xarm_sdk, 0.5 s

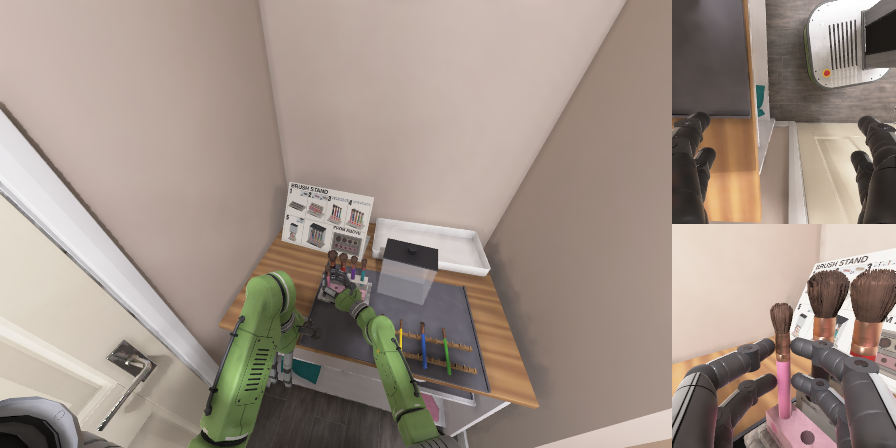R 637 63 939, 75 66 0, 66 -75 0, 13, tips 19 -15 146, 18 14 146, -18 14 146, -18 -15 146. L 365 131 987, 3 -5 -100, -98 20 -4, 126, tips 18 74 147, 18 -74 147, -18 -74 147, -18 74 147. Base. Camera 118 6 1606, 78 5 -62, 6 -100 0
right.set_servo_cartesian([637.3, 63.5, 939.5, 169.7, -89.8, 51.4])
right.set_gripper_position(85)
right.move_thumb(18.5, -14.9, 145.8)
right.move_index(18.4, 13.7, 146.0)
right.move_middle(-18.4, 14.0, 146.0)
right.move_ring(-18.4, -14.8, 145.8)
left.set_servo_cartesian([365.5, 130.9, 986.7, -177.8, -2.4, -101.7])
left.set_gripper_position(850)
left.move_thumb(18.4, 74.0, 146.6)
left.move_index(18.4, -74.1, 146.5)
left.move_middle(-18.4, -74.1, 146.5)
left.move_ring(-18.4, 74.1, 146.5)
base.move(0.0, 0.0, 0.0)

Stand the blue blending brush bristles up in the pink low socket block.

right.set_servo_cartesian([614.9, 35.7, 937.1, 203.5, -84.6, 15.6])
right.set_gripper_position(116)
right.move_thumb(18.5, -17.0, 146.8)
right.move_index(18.4, 16.7, 146.0)
right.move_middle(-18.4, 17.2, 147.0)
right.move_ring(-18.4, -16.9, 146.8)
left.set_servo_cartesian([365.2, 130.9, 986.9, -177.8, -2.5, -101.7])
base.move(0.1, 0.1, 0.0)
